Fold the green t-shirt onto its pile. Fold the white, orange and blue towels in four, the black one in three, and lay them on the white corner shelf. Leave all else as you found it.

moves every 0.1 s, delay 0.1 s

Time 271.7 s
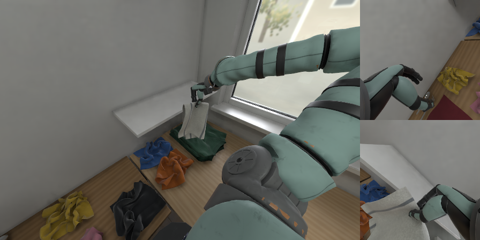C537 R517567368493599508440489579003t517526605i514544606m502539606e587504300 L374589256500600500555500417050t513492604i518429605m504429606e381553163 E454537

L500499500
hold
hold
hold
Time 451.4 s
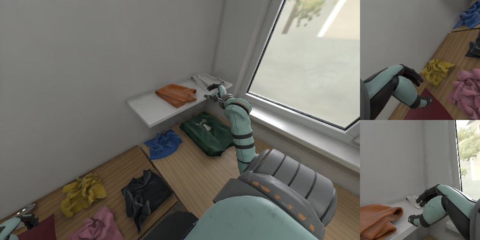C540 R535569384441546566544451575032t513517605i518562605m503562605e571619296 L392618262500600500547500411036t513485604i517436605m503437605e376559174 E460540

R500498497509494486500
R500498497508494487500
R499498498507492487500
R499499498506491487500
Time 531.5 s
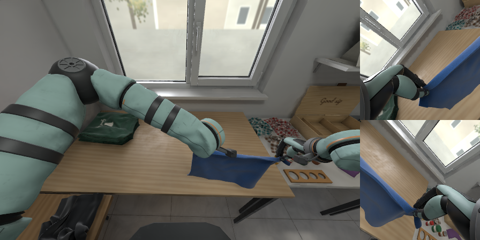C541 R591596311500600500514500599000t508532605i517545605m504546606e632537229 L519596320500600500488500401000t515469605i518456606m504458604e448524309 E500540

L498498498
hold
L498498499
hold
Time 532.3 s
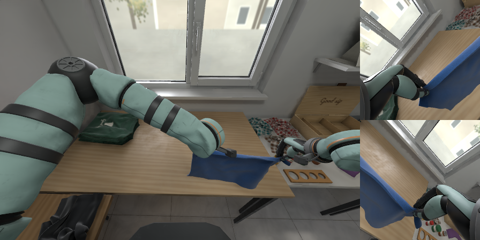C541 R591596310500600500514500599000t508532605i517545605m504546606e632537228 L518596319500600500489500401000t515469605i518456606m504458604e447524309 E500540

R499498499e505535497
Re504544499
Re500552502
Re496556504
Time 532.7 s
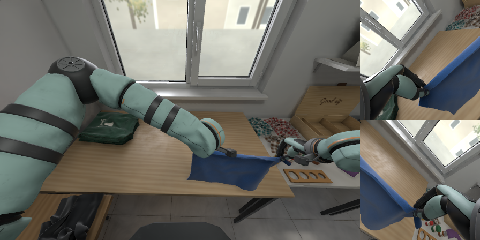C541 R592596310500600501514499599000t508532605i517545605m504546606e633552227 L519596319500600500488500401000t515469605i518456606m504458604e447524309 E500540

Re491557507
Re486558510
Re481556513
Re477552516
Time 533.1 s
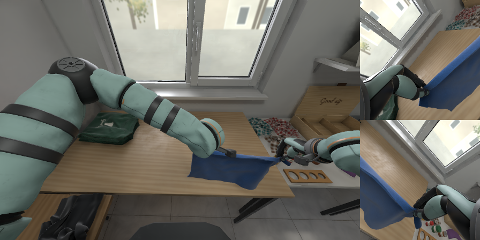C541 R591596310500600501514499599000t509532605i517545605m504546606e629577230 L518596319500600500488500401000t515469605i518456606m504458604e447524309 E500540

Re473549518
R499499499e474538517
Re486519510
hold
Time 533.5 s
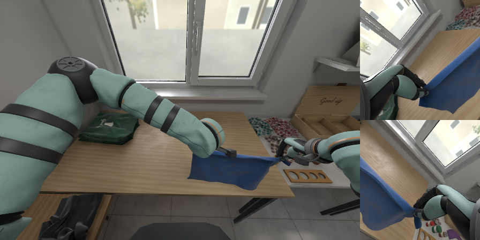C541 R591596310499600501514499599000t509532605i517545605m504546606e619598237 L518596319500600500488500401000t515469605i518456606m504458604e447524309 E500540

hold
R499498498
hold
hold
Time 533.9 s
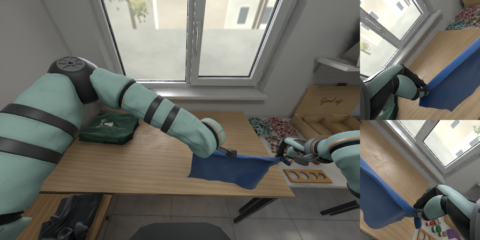C541 R591596310500600501514499599000t509532605i517545605m504546606e618599238 L519596319500600500488500401000t515469605i518456606m504458604e447524309 E500540

hold
hold
hold
hold
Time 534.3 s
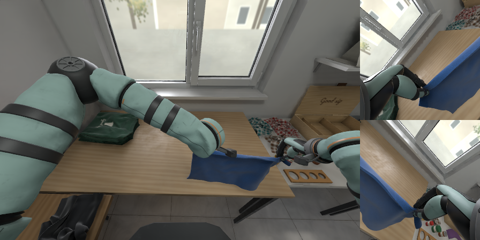C541 R591596310500600501514499599000t509532605i517545605m504546606e618599238 L519596319500600500488500401000t515469605i518456606m504458604e447524309 E500540

hold
hold
hold
hold
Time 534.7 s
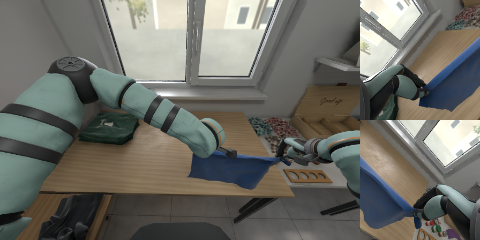C541 R591596310500600501514499599000t509532605i517545605m504546606e618599238 L519596319500600500488500401000t515469605i518456606m504458604e447524309 E500540

hold
hold
hold
hold
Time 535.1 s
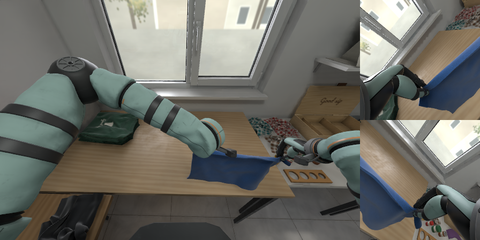C541 R591596310500600501514499599000t509532605i517545605m504546606e618599238 L519596319500600500488500401000t515469605i518456606m504458604e447524309 E500540

hold
hold
hold
hold
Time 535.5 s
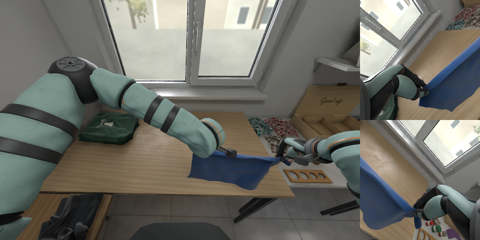C541 R591596310500600501514499599000t509532605i517545605m504546606e618599238 L519596319500600500488500401000t515469605i518456606m504458604e447524309 E500540

hold
hold
hold
hold
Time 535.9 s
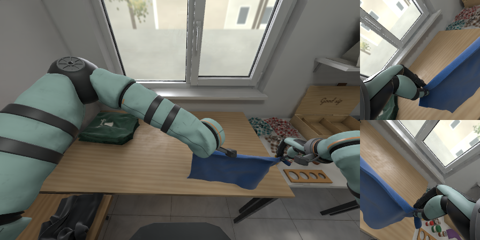C541 R591596310500600501514499599000t509532605i517545605m504546606e618599238 L519596319500600500488500401000t515469605i518456606m504458604e447524309 E500540

hold
hold
hold
hold
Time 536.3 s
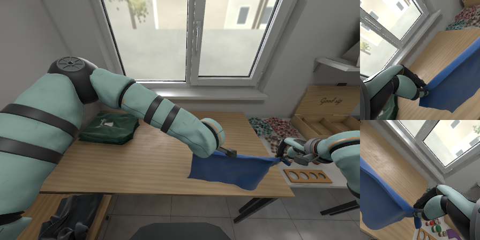C541 R591596310500600501514499599000t509532605i517545605m504546606e618599238 L519596319500600500488500401000t515469605i518456606m504458604e447524309 E500540

hold
hold
hold
hold
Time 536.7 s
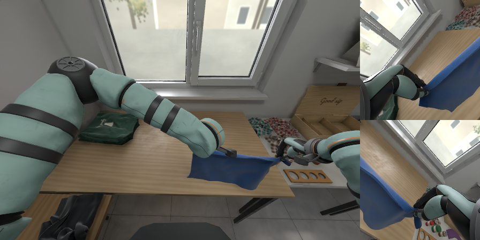C541 R591596310500600501514499599000t509532605i517545605m504546606e618599238 L519596319500600500488500401000t515469605i518456606m504458604e447524309 E500540

hold
hold
R496502501499501500500 L495502498
R492506504 L490507498500498500500
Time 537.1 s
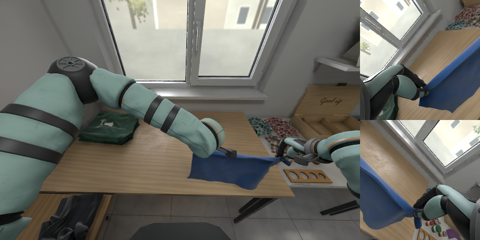C541 R591597310500600500514500599000t509532605i517545605m504546606e618599238 L518596319500600500488500401000t515469605i518456606m504458604e447524309 E500540

R487510507499502500500 L485511498499497500500
R484513509498503501500e492508512 L481514498498497500500
R481515511498504501500e489510515 L477517499498496500500
R478517513498504500500e487510517 L476518500498495500500
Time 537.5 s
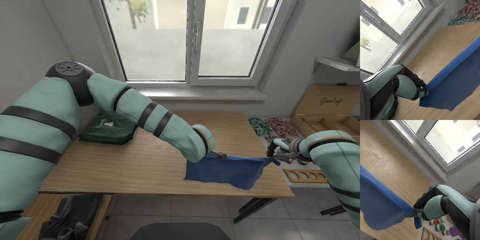C541 R586602314499600498518503598000t508532605i517545605m504546606e616601242 L512602319500600498493498400000t515469605i518456606m504458604e444526310 E500540

R477517514 L475518504e481517504
R477516513501500500500 L476517509501499500500e479517503
R478517514502500500500 L477517514e479517502
R480516515502500500500 L480516517501500500500
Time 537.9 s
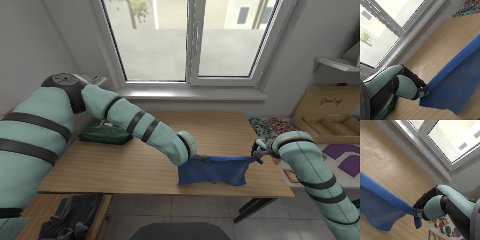C541 R576611321499600497521504598000t508532605i517544605m504546606e610606249 L502611322500600497497497400000t515469605i518456606m504458604e436532312 E500540

R482515518503500500500 L483516520503500500500
R485516521504500499500 L485517522504500500500
R488515524504500499500 L488515525504500500500
R490515526504500499500 L490514526504500500500
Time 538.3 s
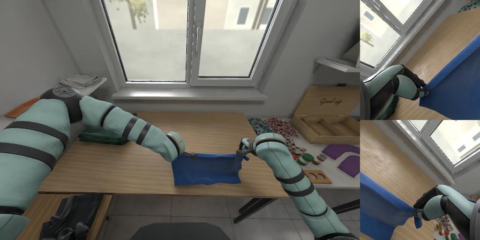C541 R569619330500600500521500598000t508532605i517544605m504546606e602612254 L495619332500600501497501400000t515469605i518456606m504458604e428541312 E500540

R493514526504500499500 L491514526504500500500
R494513526505500500500 L493514527504500500500
R495514526505499500500 L495514527505500500500
R496514527505499499500 L496514527505500499500
